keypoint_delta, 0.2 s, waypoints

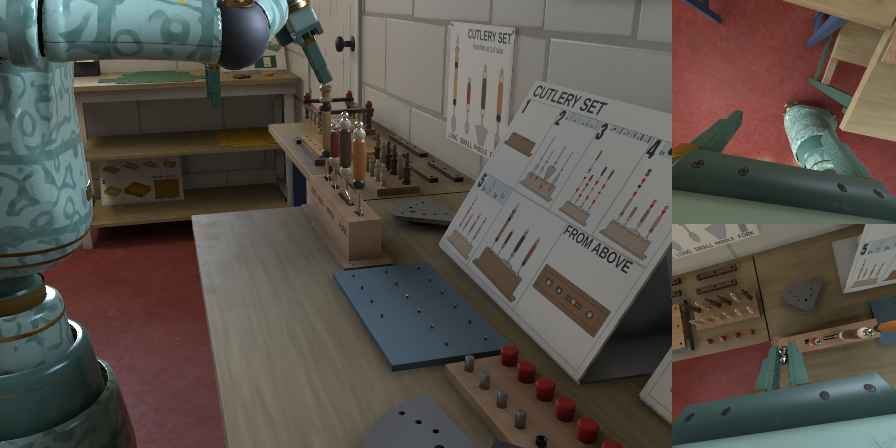R -23 144 1209, 41 91 10, 24 -1 -97, 12. L -260 212 1431, 0 100 0, 24 0 -97, 110. Base. Camera 402, 0 33 94, 100 1 0

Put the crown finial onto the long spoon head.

R502500500502499489496499513 L500500500 B500500500
